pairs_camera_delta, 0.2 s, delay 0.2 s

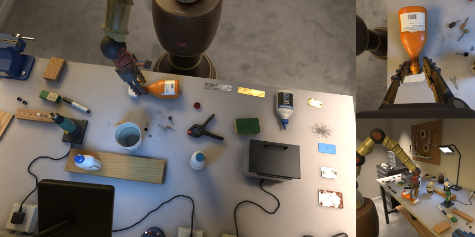R -155 -139 1037, 19 33 92, -3 94 -33, 46. Camera 988, 0 -33 -94

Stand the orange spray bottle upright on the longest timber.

position x=+5 y=+8 z=+24 rotation rx=-0.2 ry=-0.1 rz=+0.1
